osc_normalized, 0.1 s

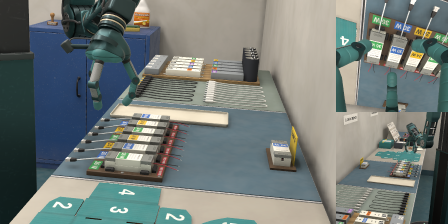R 38 -347 163, 0 0 -100, 79 62 0, 68, tips 0 -42 152, 36 21 152, -36 21 153. Base. Camera -401 -1351 462, 49 82 -28, 86 -50 5

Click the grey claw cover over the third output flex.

done
